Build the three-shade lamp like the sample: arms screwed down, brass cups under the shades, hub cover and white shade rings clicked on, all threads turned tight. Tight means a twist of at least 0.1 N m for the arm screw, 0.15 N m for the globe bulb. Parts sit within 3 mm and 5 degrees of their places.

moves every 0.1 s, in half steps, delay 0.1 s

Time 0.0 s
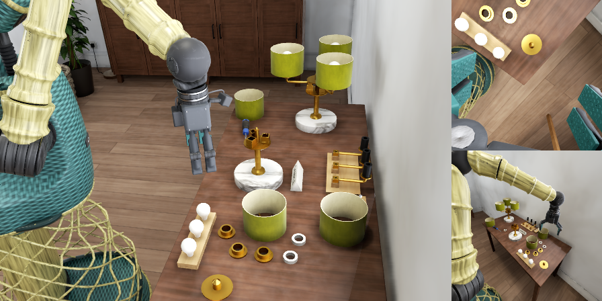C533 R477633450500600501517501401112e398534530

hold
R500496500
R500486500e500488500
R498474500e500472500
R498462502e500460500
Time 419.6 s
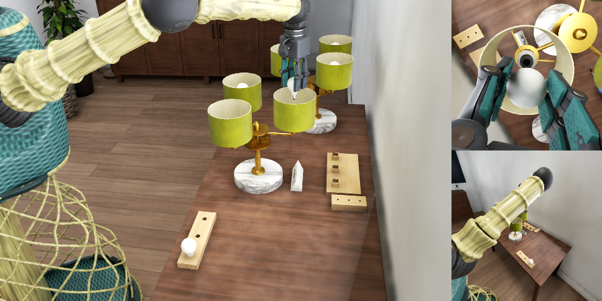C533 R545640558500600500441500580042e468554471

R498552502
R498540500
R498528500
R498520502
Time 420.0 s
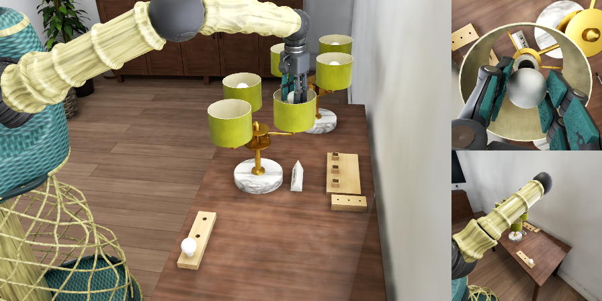C533 R546652559500600500441500581042e471558472

R498512502
R498508500
R498502500
hold
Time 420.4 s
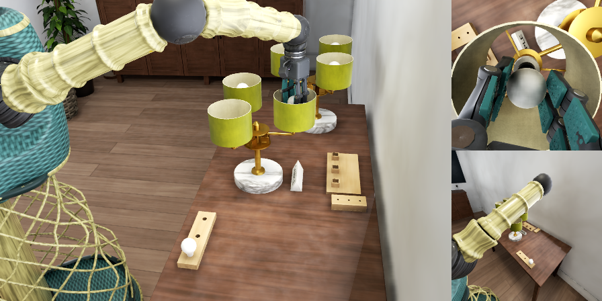C533 R546655559500600500441500581042e471560472

hold
R496502500500520500500
R496502500500544500500
R496502502500572500500e496484512
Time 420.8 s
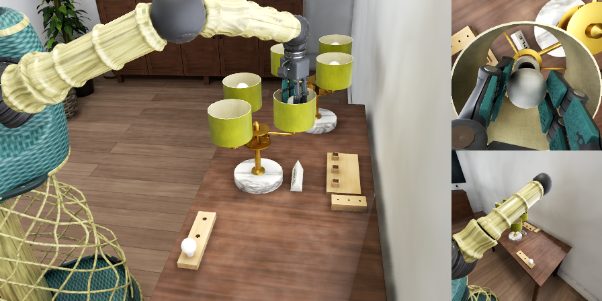C533 R546655559500600500449500586042e471559472

R498502502500596500500
R498502500500610500500
R496502500500612500500e492472526
R498502500500612500500
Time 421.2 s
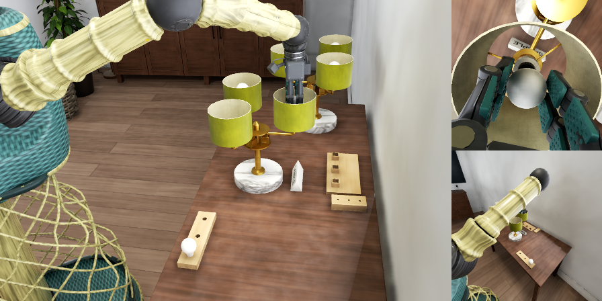C533 R546655559500600500518500598042e470554476

R498502500500612500500
R496502500500612502500e488468536
R496502500498612502500
R496502500498612500500e486468540
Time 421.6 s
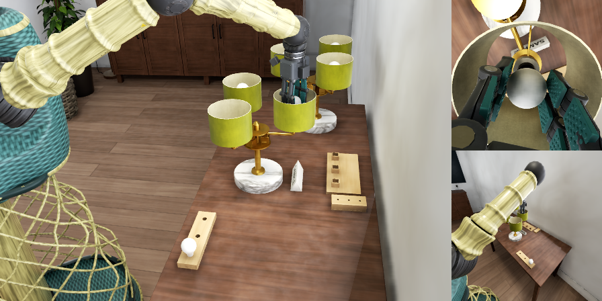C533 R546655559500600501585499553042e467547483

R496502500498612500500
R496502500498610502500
R496502498498610502500
R496502500498612500500
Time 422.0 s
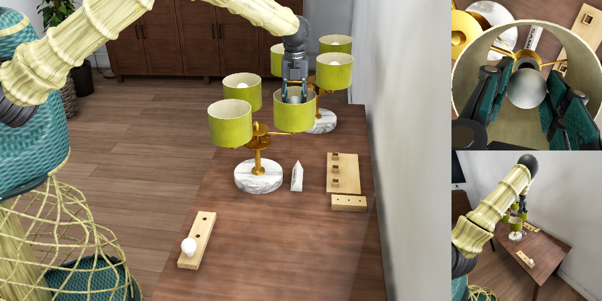C533 R546656559500600501597500474042e464540492

R496502500500612500500e482472554
R496500500500612500500
R494500500498612500500
R494500500498612502500
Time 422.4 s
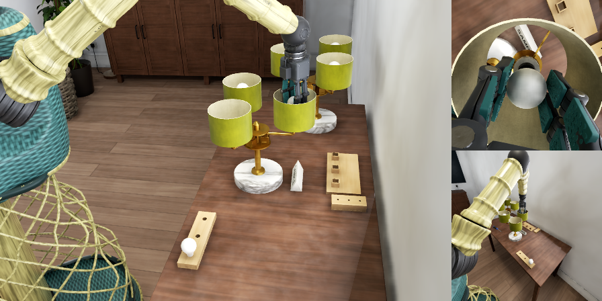C533 R546656560500600501546501411042e460534504

R494500500498612502500e480486564
R494500500498612500500
R494500500498610500500
R494500500498610500500
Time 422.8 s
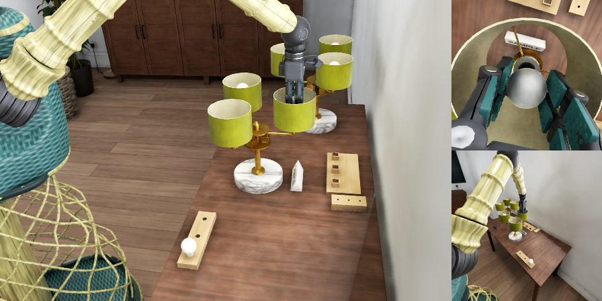C533 R546656560500600501465501406042e455530517

R496500502498612500500
R496500502498612500500e478502572
R496500500498612500500
R496500500498610500500
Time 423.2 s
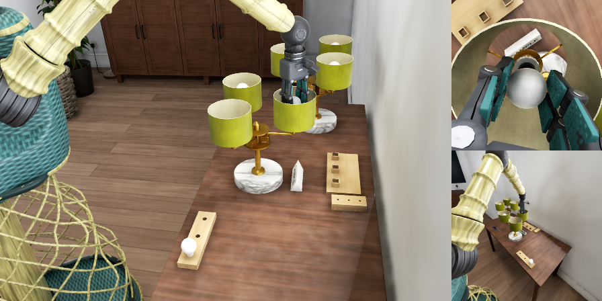C533 R546656560500600501407501462042e450530532

R496500502498610500500
R496500502500612500500
R496500502500612500500
R496500500500610500500
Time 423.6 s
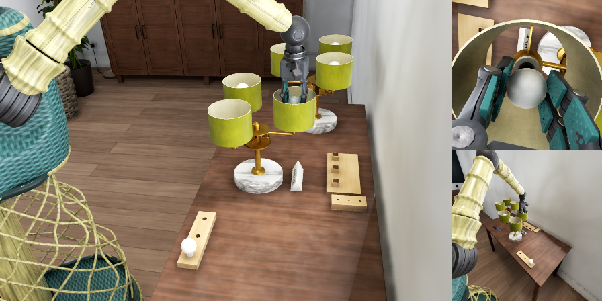C533 R545656560500600501410500543042e446532547

R496500502498606500500
R498500502498584500500
R498500502498558500500
R498500500500530500500
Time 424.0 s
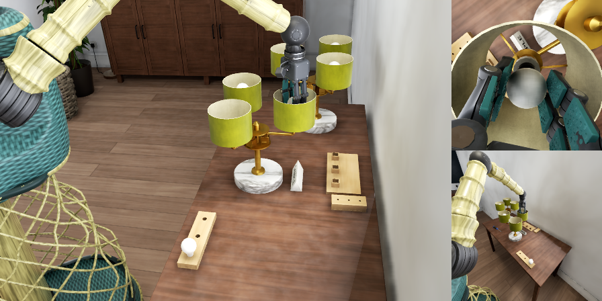C533 R545657560500600501457499590042e442537560

R498498500500510500500
hold
hold
R498500500498500500509
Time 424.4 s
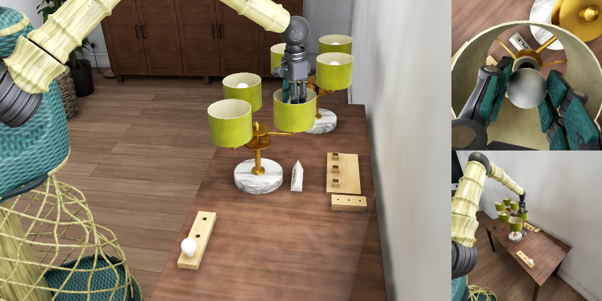C533 R545657560500600501465499594042e441538562

hold
R498498502
hold
R500500500500488500500
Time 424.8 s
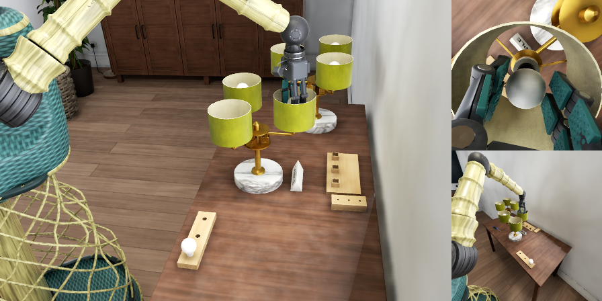C533 R545657560500600500466500594051e441539563

R500500500500468500500
R500500500500442500500e512480460
R500498498500412500500
R500498498500390502500
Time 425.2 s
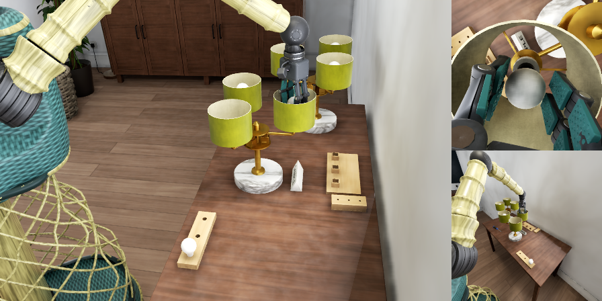C533 R545657560500600500437500578051e442536558

R500500500500384502500
R500498502502384502500
R500498502500386502500
R498498500500386500500
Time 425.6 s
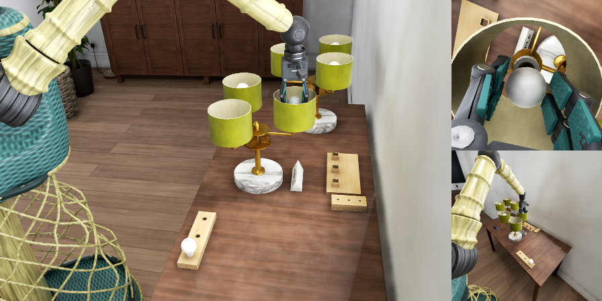C533 R545656560500600500400500503051e447532544

R498500500500384500500
R500498500500384502500
R500500500500384502500
R500500500502386502500e526506420
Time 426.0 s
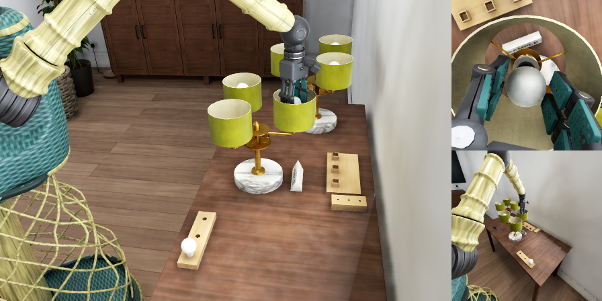C533 R545656560500600500433500426051e451530530

R498500502502386502500
R498498500500384500500
R498500500500384500500
R498500502500386500500e526522428
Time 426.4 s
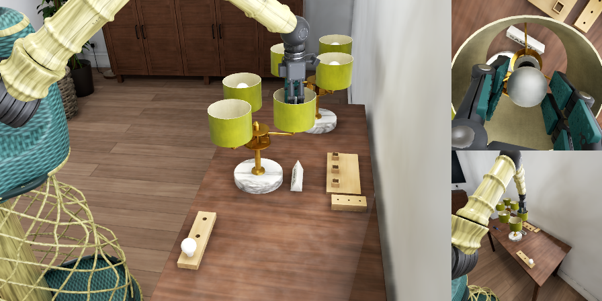C533 R545656559500600500513500401051e456531514

R500500500500386502500
R500500500500384502500
R500500500502384500500
R498498502502384500500
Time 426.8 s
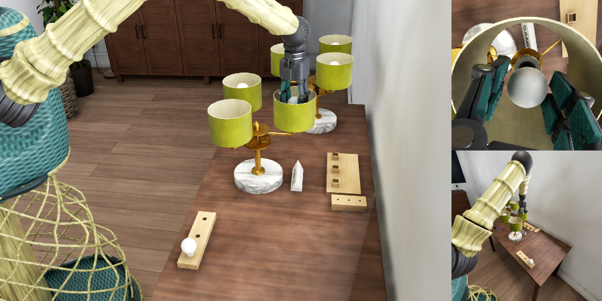C533 R546656559500600500584500446051e462537500

R498498500500386500500
R498500500500386500500e520536450
R500502502500386500500
R500500500500386500500
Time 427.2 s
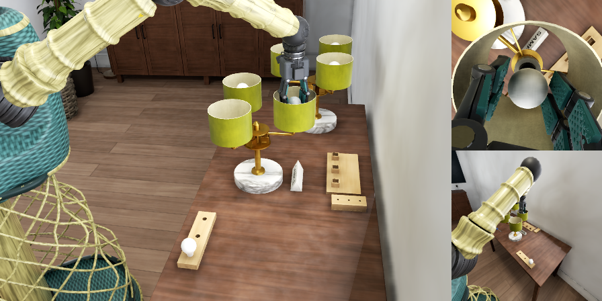C533 R546656559500600500596500528051e465543488

R498500500500388502500
R498498502500388502500e514538462
R498500502500390500500
R500500500502390500500
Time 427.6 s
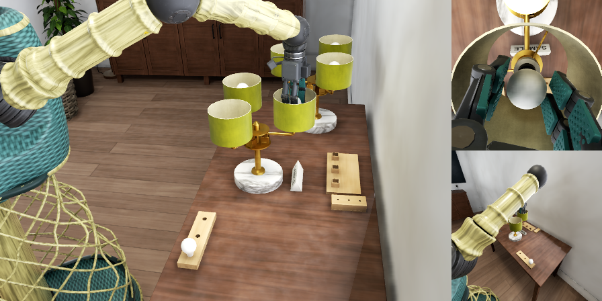C533 R546656559500600500542500591051e469551480

R498500500500390500500
R498500500500398500500e510532474
R498498502500422500500
R500500500500448500489
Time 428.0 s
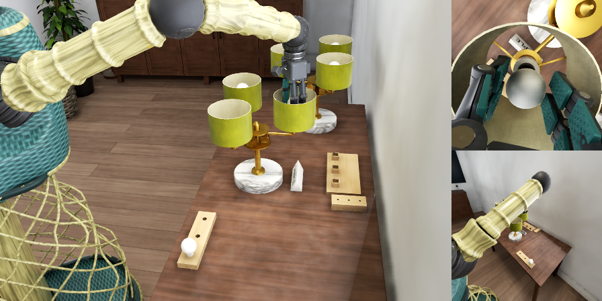C533 R545656559500600500467500595051e471557474

R498498502500474500500
hold
hold
R498500502502506500500
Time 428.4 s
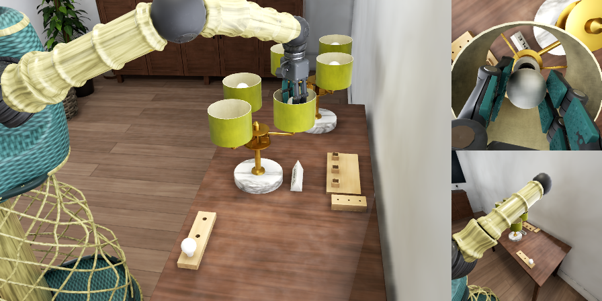C533 R546656559500600500452500588042e471559473

R498500502502524500497
R498500502500550500500
R498500502500580502500e494482516
R498500502500600500500
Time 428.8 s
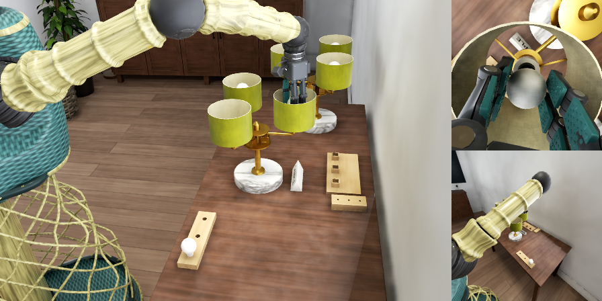C533 R546656559500600500476500597042e471557474

R498500502500608500500e492474524
R498500502500610500500
R498500500500612500500
R498500500500610500500e488468532
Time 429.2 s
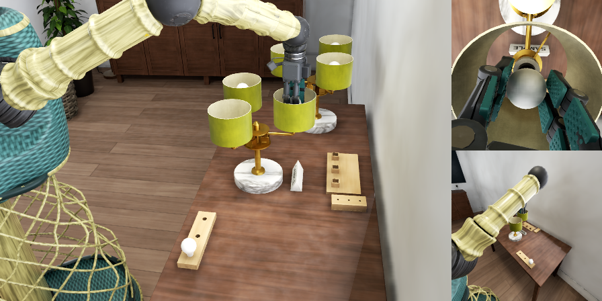C533 R546656559500600500554500584042e469552479

R498500500500612500500
R498500500498616500500
R498500500498616500500e484466546
R498500500498616500500
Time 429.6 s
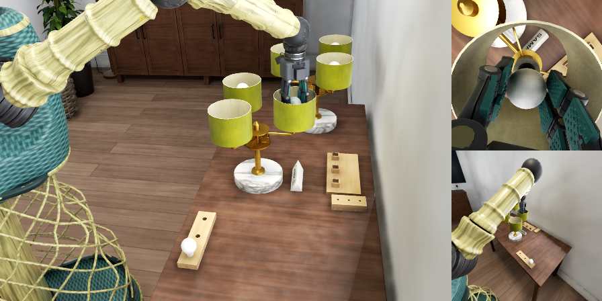C533 R546656559500600500599500516042e466544487

R496500500500616500500
R496500500500616500500e480468554
R496500500498616500500
R496500500498616500500
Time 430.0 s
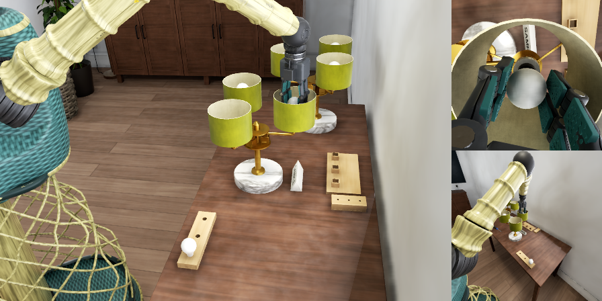C533 R546656559500600501576501435042e462538497

R496500500498616500500e480476564
R496500500498616500500
R496500500498614500500
R496500502498616500500
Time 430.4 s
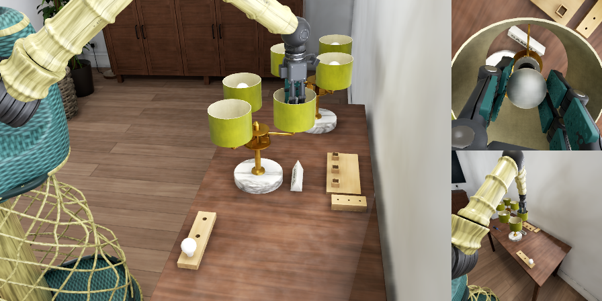C533 R546657559500600501499501400042e458532511

R496500502498616500500
R496500502498616500500e476494572
R496500502498616500500
R496500502498616500500
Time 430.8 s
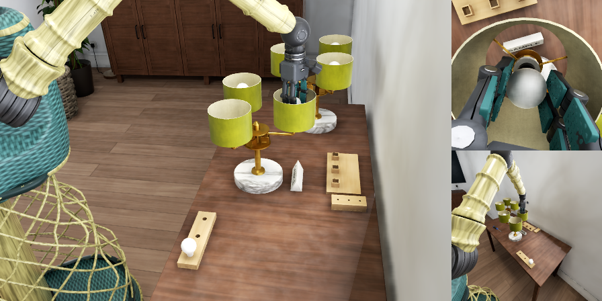C533 R546657560500600501423501436042e453530526

R498500502498616500500
R498500502498616500500
R498500502500614500500
R498500502500614500500e478518566
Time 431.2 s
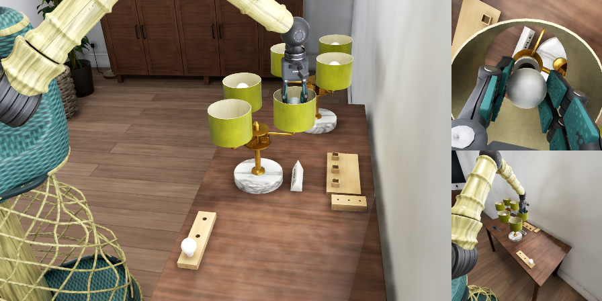C533 R545657560500600500401500517042e448531542

R498500500498616500500
R498500500498612500500
R498500502498590498500
R500500502498562498500
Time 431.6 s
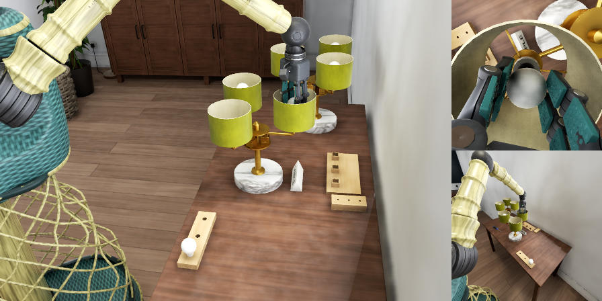C533 R545657560499600501446499584042e443536556

R500500500500534500500
hold
hold
R498498500498500500509
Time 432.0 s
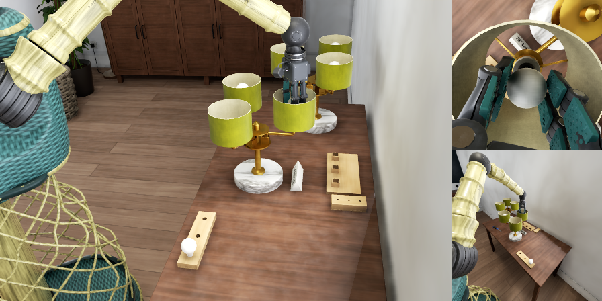C533 R545657560500600501466499594042e442539561

hold
hold
R500500500
R500500500500496500500
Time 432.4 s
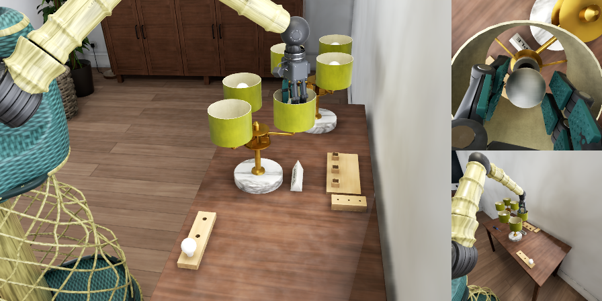C533 R545657560500600500466500594051e442539562

R500500500500480500500
R500500500500460500500
R500500500500428500500
R498498502500400500500e518472438
